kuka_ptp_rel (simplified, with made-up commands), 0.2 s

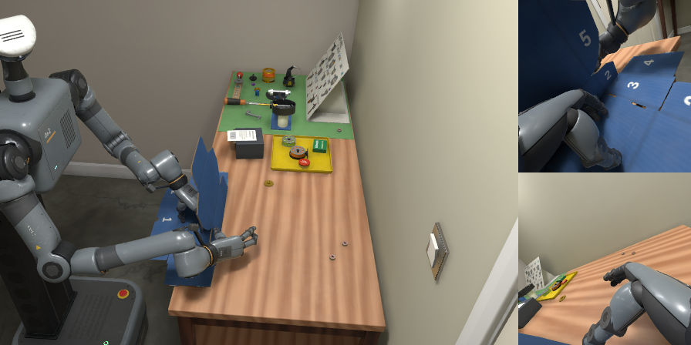R joints 17 16 -5 89 72 -51 22, 645 -95 870, 1 93 -37, 100 0 0, 96, tips 18 -9 123, 29 106 123, 6 107 125, -13 40 67. L joints 16 19 -46 112 7 -73 32, 504 -15 819, 2 -5 -100, -90 43 -4, 66, tips 18 -4 123, 27 -87 125, 6 -85 124, -13 -40 67. Torso joints 633. Base. Camera 749 -1129 1893, -3 80 -61, 100 5 3

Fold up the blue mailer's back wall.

R: PTP_REL {A1 -0.47, A2 -0.03, A3 0.00, A4 0.34, A5 0.15, A6 -0.03, A7 -0.22}
R: SET_thumb({thumb_x 0.4, thumb_y -2.1, thumb_z -0.4})
L: PTP_REL {A1 0.09, A2 -0.05, A3 0.01, A4 -0.14, A5 0.06, A6 0.01, A7 -0.01}
L: GRIP(66.9)
L: SET_middle({middle_x 0.0, middle_y -1.1, middle_z 0.0})
